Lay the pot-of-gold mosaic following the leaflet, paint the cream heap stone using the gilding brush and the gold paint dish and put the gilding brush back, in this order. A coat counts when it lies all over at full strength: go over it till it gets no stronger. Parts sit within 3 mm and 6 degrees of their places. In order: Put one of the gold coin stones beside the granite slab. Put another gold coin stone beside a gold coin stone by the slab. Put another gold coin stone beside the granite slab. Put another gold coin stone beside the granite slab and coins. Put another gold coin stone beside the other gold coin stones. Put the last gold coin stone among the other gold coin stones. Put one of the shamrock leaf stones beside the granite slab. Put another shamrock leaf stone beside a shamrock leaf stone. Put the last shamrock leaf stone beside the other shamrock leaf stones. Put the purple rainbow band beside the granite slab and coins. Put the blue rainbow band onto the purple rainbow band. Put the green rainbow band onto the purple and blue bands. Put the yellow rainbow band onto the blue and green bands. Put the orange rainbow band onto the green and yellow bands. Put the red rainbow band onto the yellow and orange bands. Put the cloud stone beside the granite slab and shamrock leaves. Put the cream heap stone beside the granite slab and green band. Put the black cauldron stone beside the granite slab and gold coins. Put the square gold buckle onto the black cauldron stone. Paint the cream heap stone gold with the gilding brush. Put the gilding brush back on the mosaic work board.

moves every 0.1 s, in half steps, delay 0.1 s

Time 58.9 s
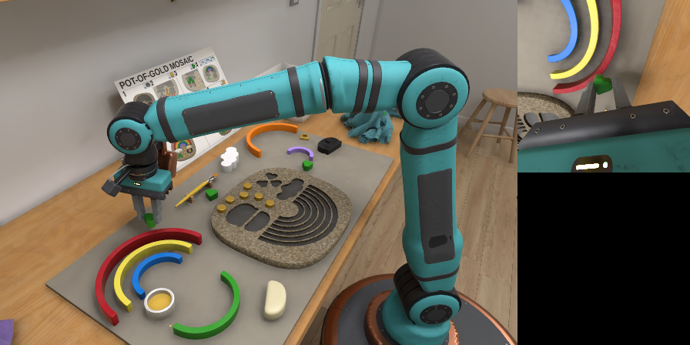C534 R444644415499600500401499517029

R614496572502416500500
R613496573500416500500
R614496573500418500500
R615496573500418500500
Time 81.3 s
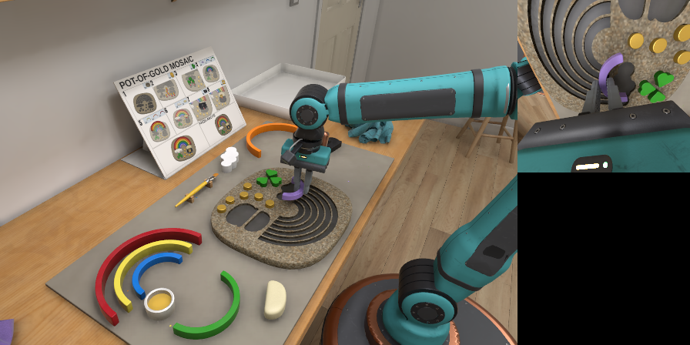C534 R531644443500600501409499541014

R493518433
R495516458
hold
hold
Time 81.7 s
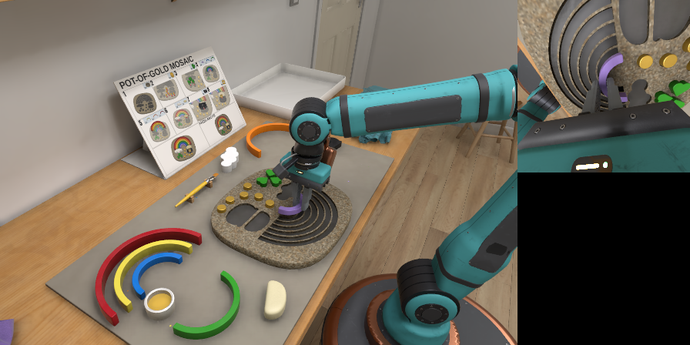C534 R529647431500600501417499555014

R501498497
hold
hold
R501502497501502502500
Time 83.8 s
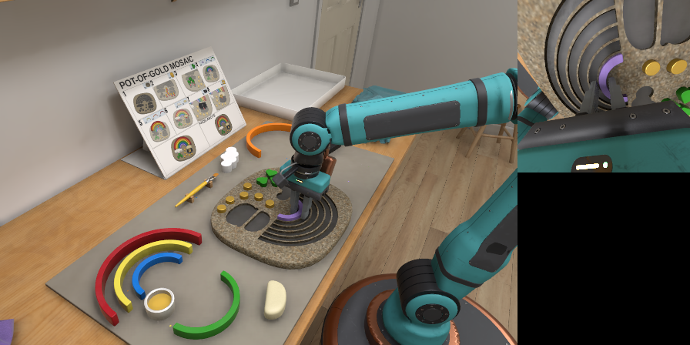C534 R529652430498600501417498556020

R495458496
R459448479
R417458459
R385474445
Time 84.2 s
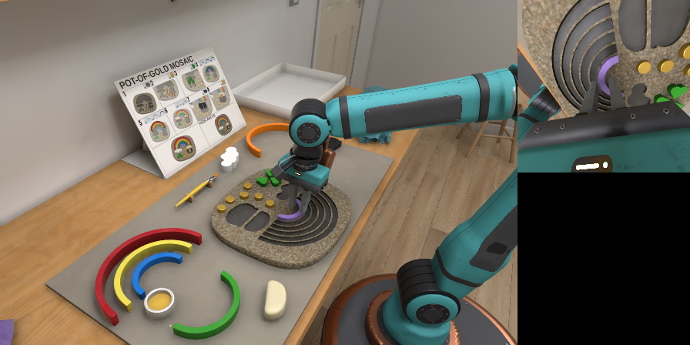C534 R526645428498600501417497556020

R375486440499498498503
R378494440
R380496441498496501500
R382498442
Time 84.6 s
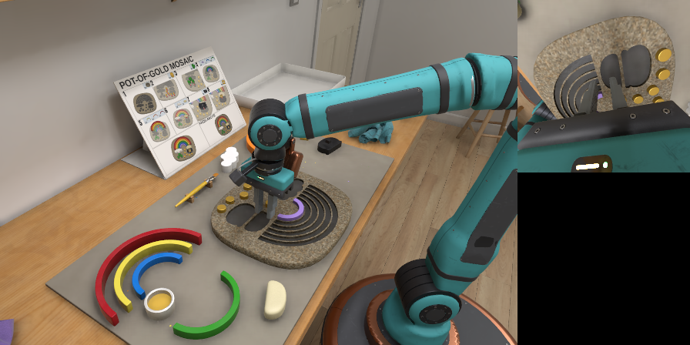C534 R505643418499600501417498555023

R383498443498498501500
R382498443
R384498442500498500500
R384498442
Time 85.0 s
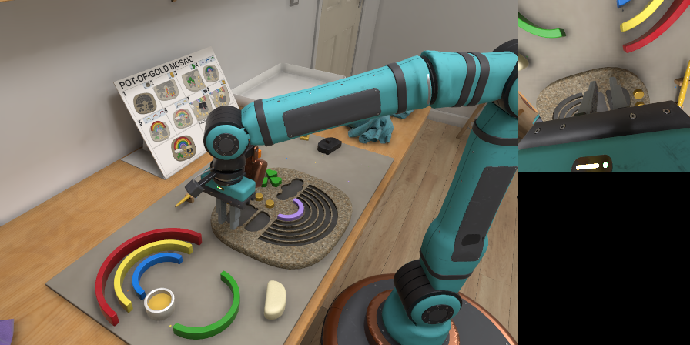C534 R484643409499600501416499554023

R385498443498496501500
R385500446
R385500445
R385504444500498500500
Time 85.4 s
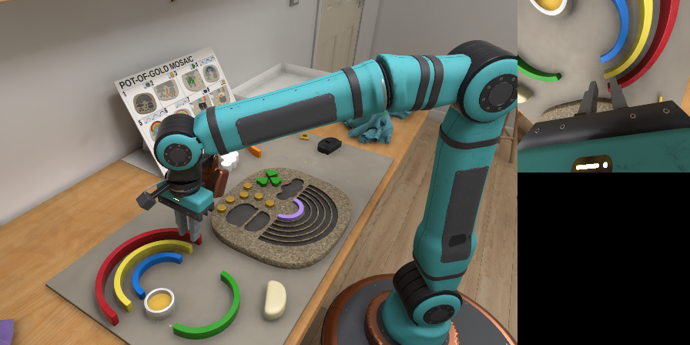C534 R464643399499600501415499553023

R391508446
R412516456
R436522469
R469516484
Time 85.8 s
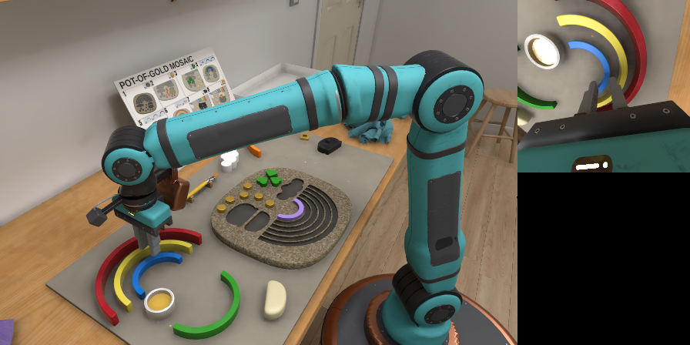C534 R445645390500600501415499552023

R489508493
R499500498498500501500
hold
hold
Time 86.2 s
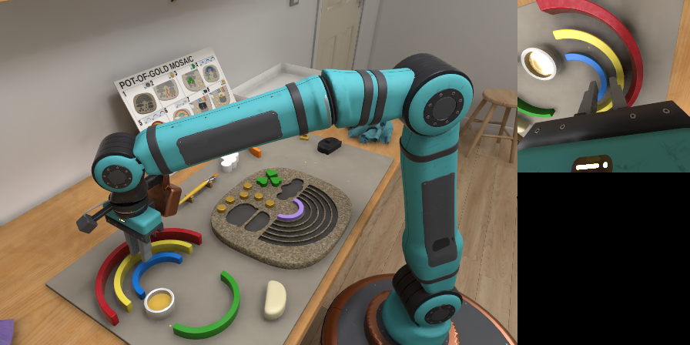C534 R442647389500600501415499552023

R504512500
R504524500
R504534500
R503532498
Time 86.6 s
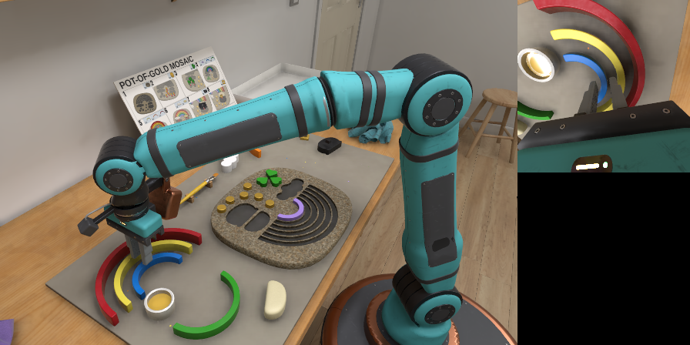C534 R443650389500600500415499552023

R502520499
hold
R503500501
R503498501500500500478
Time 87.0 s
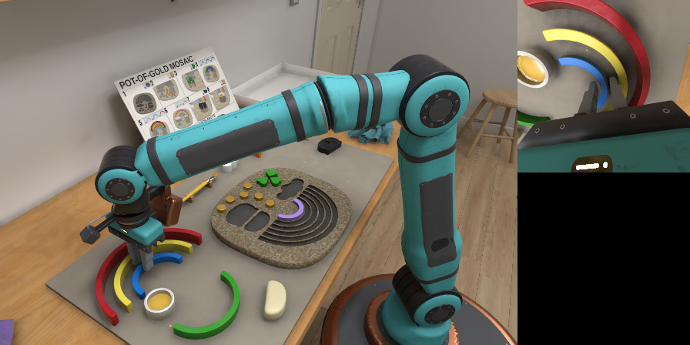C534 R442654389500600500415499552023

hold
hold
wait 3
R503472501
R508446502
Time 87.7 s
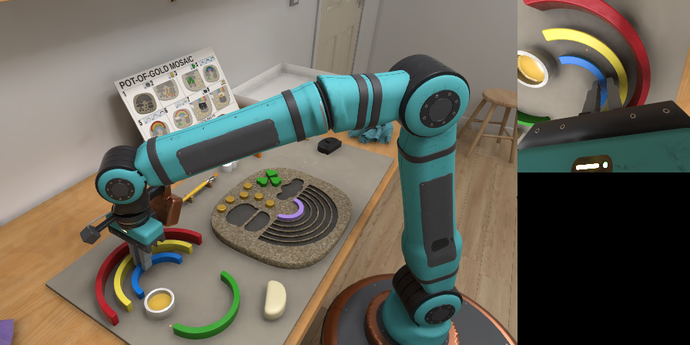C534 R443654389500600500415500552013

R538424516
R569424528501494502500
R575444531501472502500
R561464524501446502500
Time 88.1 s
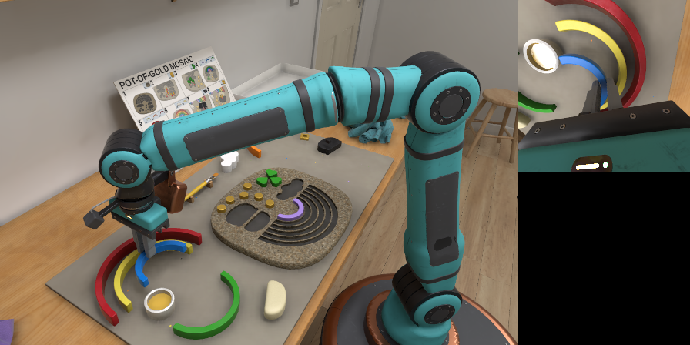C534 R447645391500600501414499552013

R545486519500426500500
R541492519501418502500
R551492522501418502500
R561492526501418504500
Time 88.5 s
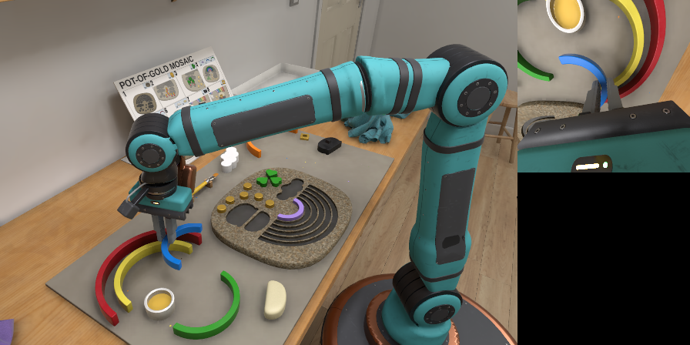C534 R456641395499600500401499517013

R573494529500418502500
R580496532500418502500
R585496534500418502500
R584496537499418502500
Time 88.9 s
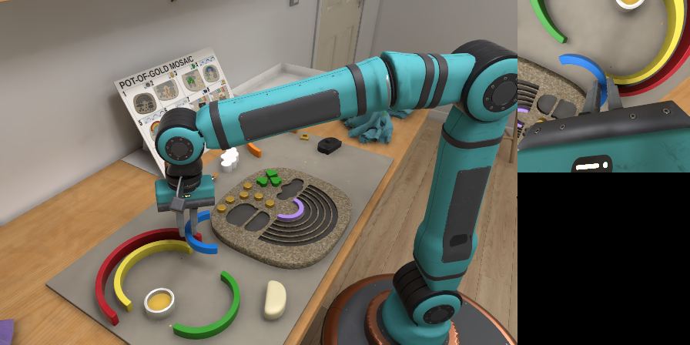C534 R468640400497600499405497468013

R585496537499418502500
R584496536499418502500
R585498535499418502500
R586496534499418501500
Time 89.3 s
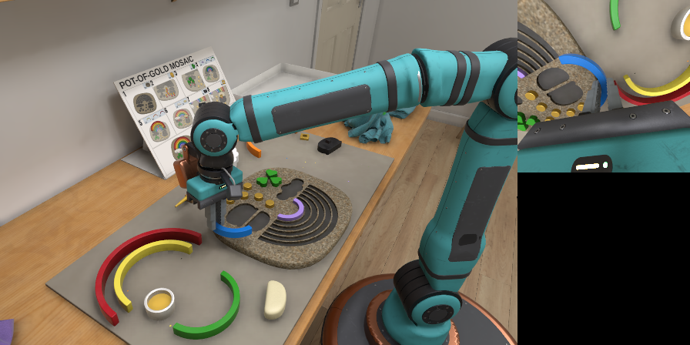C534 R482640406497600497432496427013

R587496536498418501500
R588496536498418501500
R588498536498416501500
R586496536498416500500
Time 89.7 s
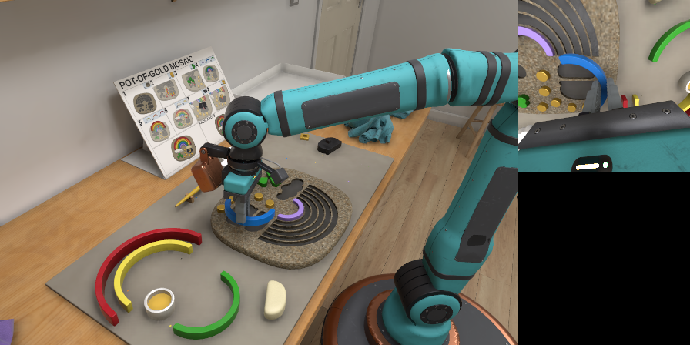C534 R496640412498600494475494403013

R583496536500416500500
R582498534500418498500
R573498529500418498500
R564500525499418498500
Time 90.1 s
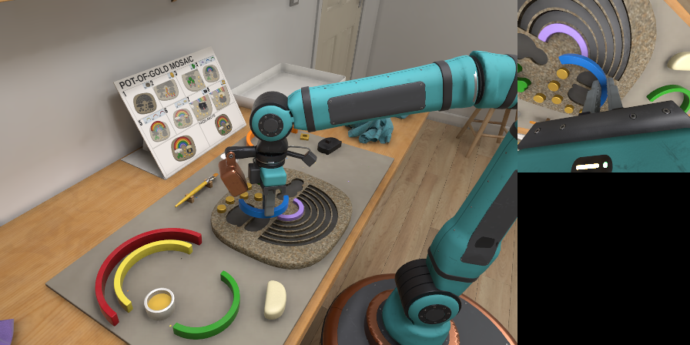C534 R511640418501600493525493403013

R552498520498418499500
R547500519498420499500
R554504524498432499500
R565510527500448497500
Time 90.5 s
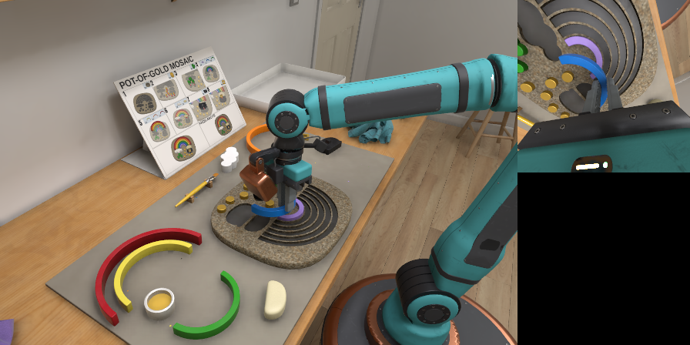C534 R521640422505600494568492427013

R565522528500470497500
R554530522
R533524513
hold
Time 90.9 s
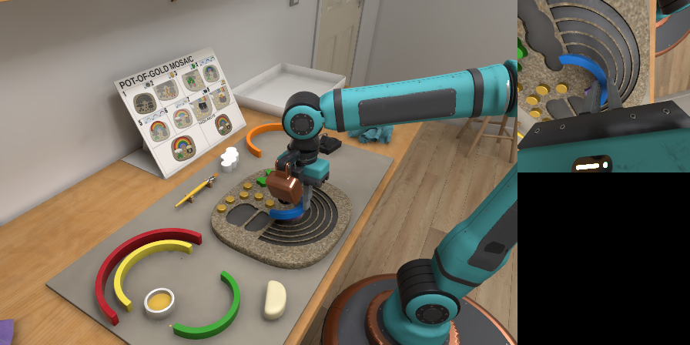C534 R531644427507600495583491445013

R506500501501500502500
hold
hold
R501500497501498502500
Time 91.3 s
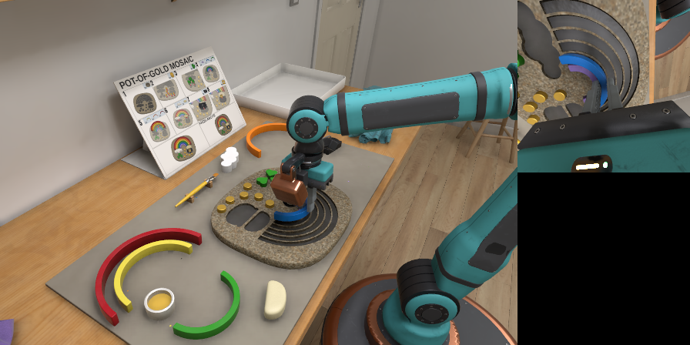C534 R533645428507600495583491445013

R501504497501496504500
R501510497
R502512499502498503500
R500514500501500502500
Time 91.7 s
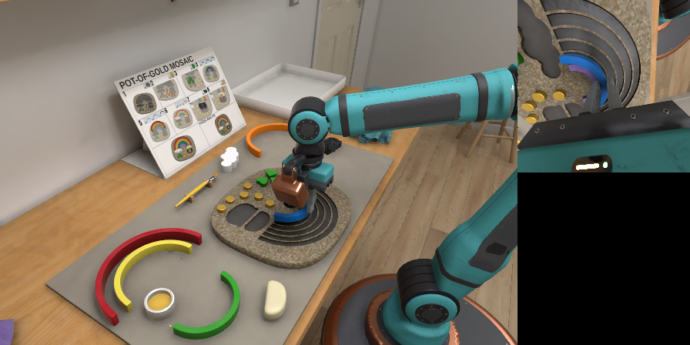C534 R533646428506600495584493446013

R500514500
R502510499
hold
hold
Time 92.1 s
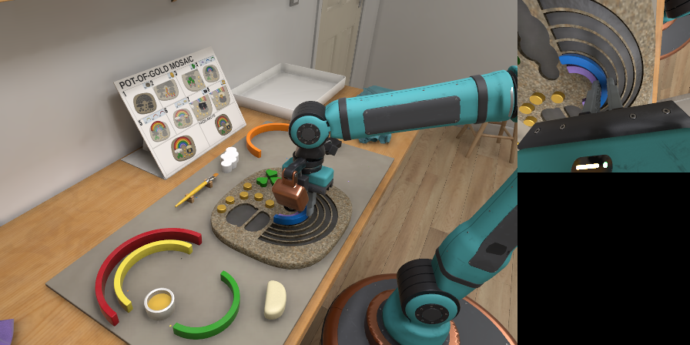C534 R533649428505600496584494446013

hold
hold
R500498500500500500510
R500498500500500500506
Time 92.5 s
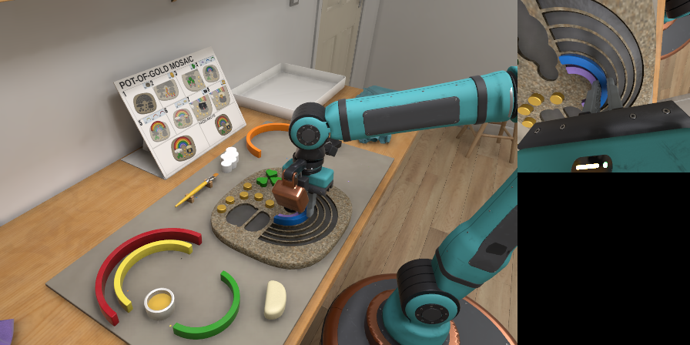C534 R533649428505600496584493446013

hold
hold
hold
hold
R502478496
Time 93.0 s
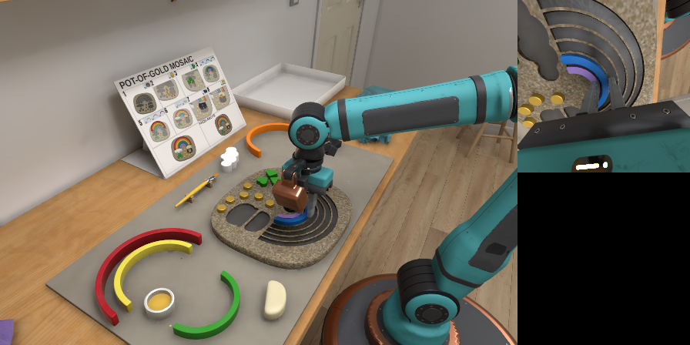C534 R533649428505600495584493447019

R499458491
R478452457501500502500
R453464419
R432480387504500502500
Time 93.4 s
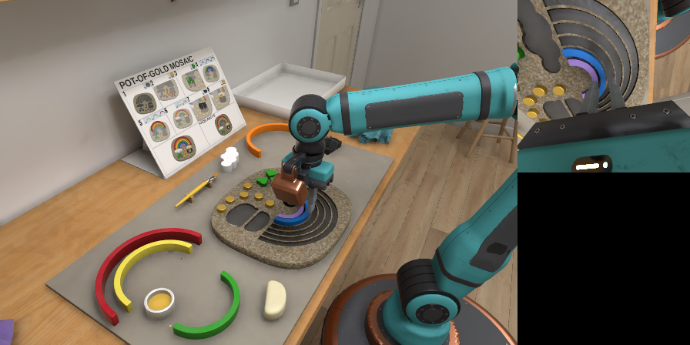C534 R531643424505600496584494446019

R426488376502498503503
R427494374
R427496374499498503500
R426498374
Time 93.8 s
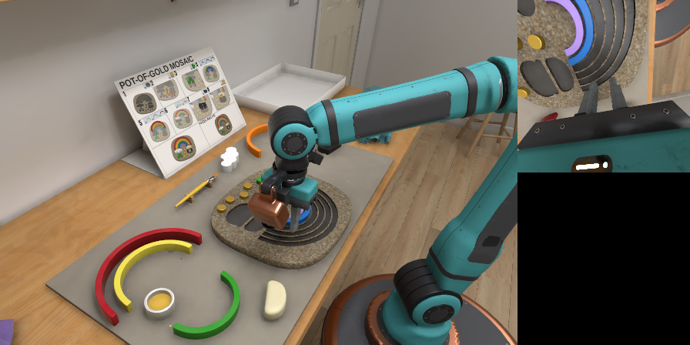C534 R518641404504600498585496447022

R426498374499500503500
R426498374499500503500
R427500376500498504500
R427506376
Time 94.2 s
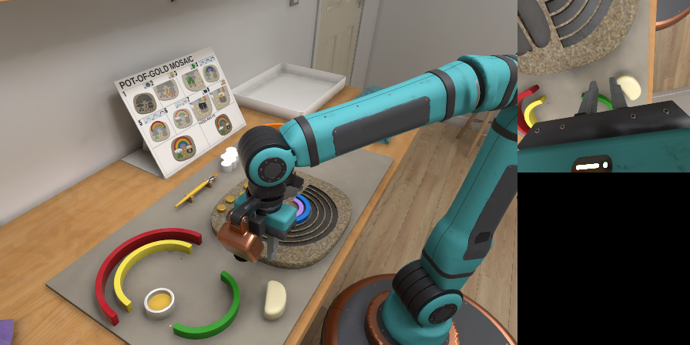C534 R505641383503600499585497447022

R430512379500498504500
R438524395
R452530417
R473526451
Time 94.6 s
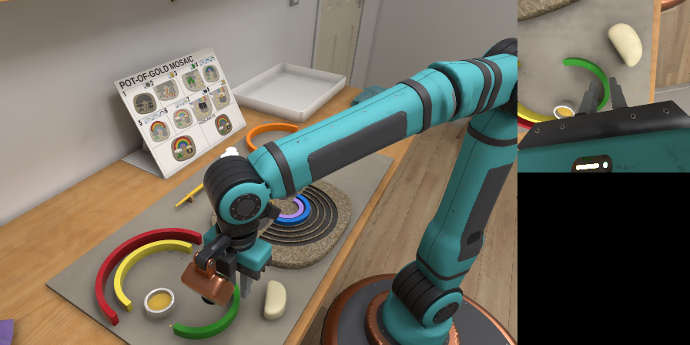C534 R493644363501600500586499448022

hold
hold
hold
hold
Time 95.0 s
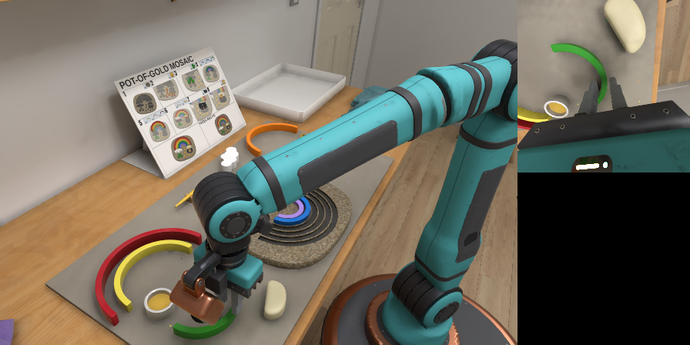C534 R491647359501600499586499448022

hold
R502512499
R502526499
R502536499
R502534499
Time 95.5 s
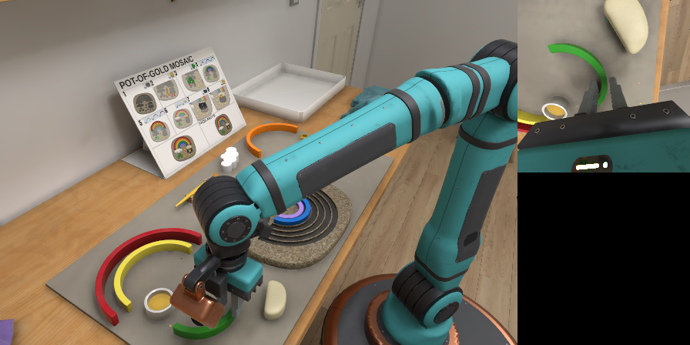C534 R491650358501600499586499448022

R503522501
hold
hold
hold
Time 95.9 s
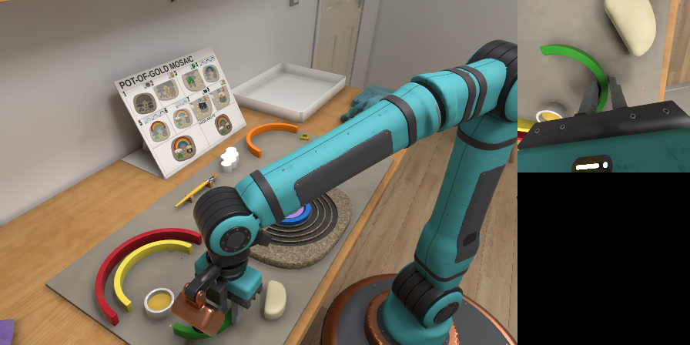C534 R491654359501600499586499448022

R502496499500500500478
hold
hold
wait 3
R503472501
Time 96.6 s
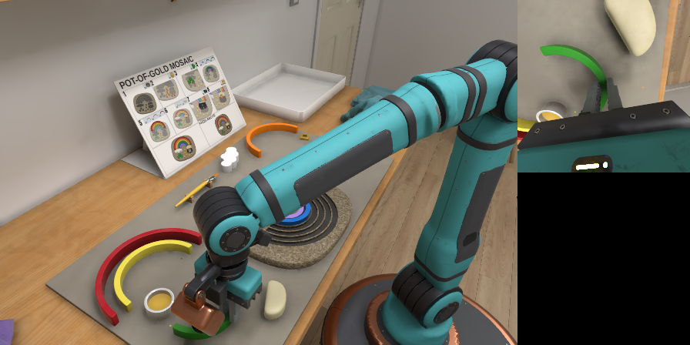C534 R491654358501600499585499448013

R505444504
R520418525
R539412553
R560428583500502500500
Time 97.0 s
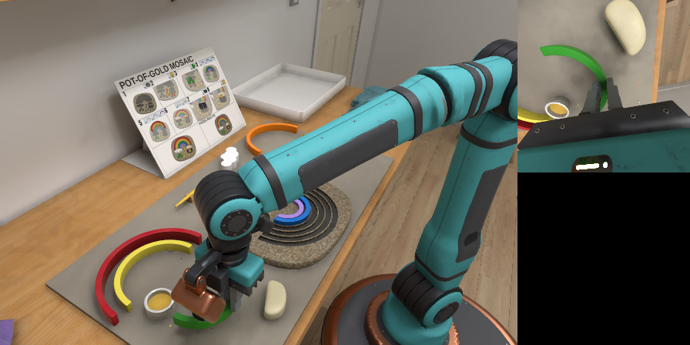C534 R492645360501600499585499448013

R570450600499502498500
R577476610500502496500
R578490612500502496500
R580496613
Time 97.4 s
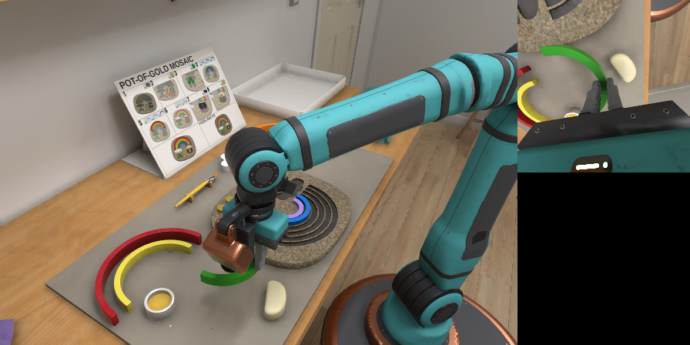C534 R504637378502600498585497447013

R581498615501502497500
R581498614501502497500
R581498614
R581498612501502497500
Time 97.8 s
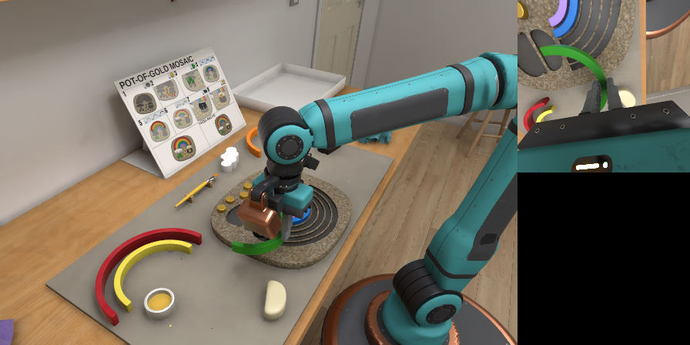C534 R517637397503600497584495446013

R579500613
R577510612500502496500
R573520605
R556538578
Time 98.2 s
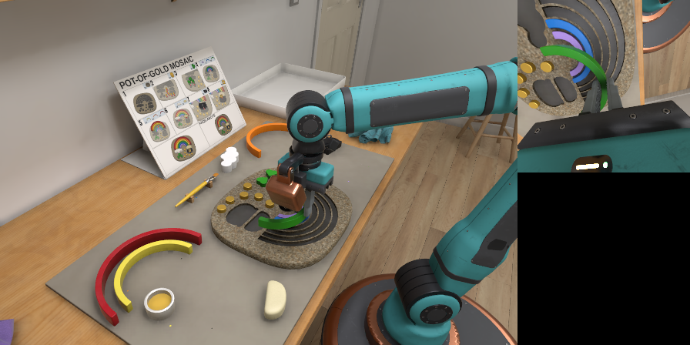C534 R530637417505600496584494446013

R533546547502500499500
R516538521
hold
hold
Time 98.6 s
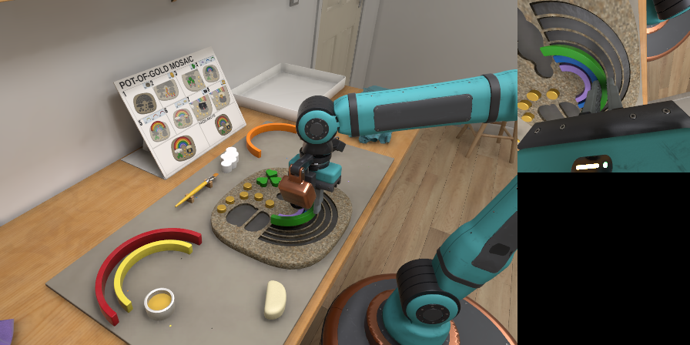C534 R536644425506600496584493445013

hold
R499502498502502503500
R499506498503504505500
R499510498
R502512499
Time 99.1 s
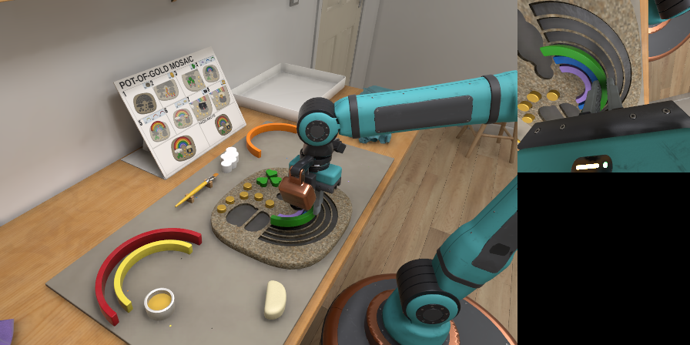C534 R536645425505600497583494445013

R502516499
R502516499
hold
hold
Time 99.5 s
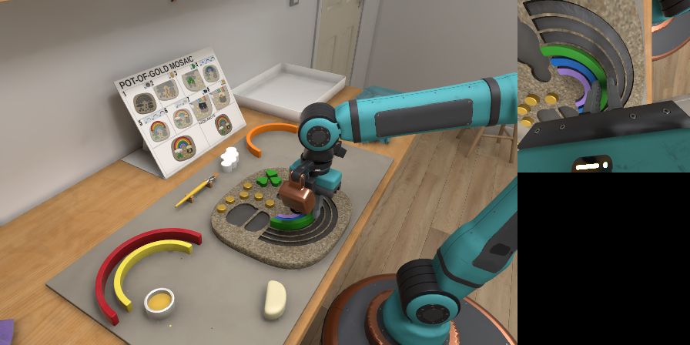C534 R536648425504600497583495444013

hold
R502498499500500500510
R502498499500500500506
hold
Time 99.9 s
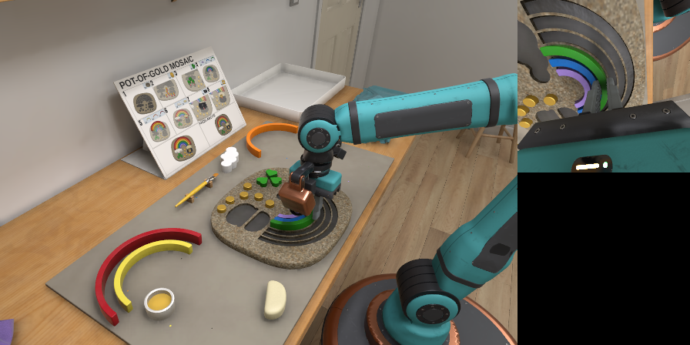C534 R536649425504600497583495444016

hold
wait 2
R500476500
R493454497
R461438485
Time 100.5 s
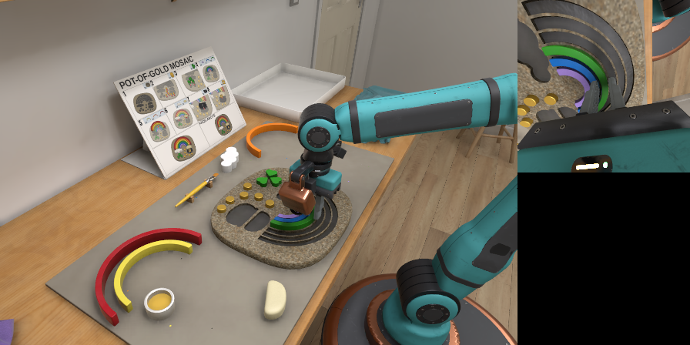C534 R536647425504600497583495444019

R420440472
R388456463501498502500
R376474461501498502503
R375488459501496502500
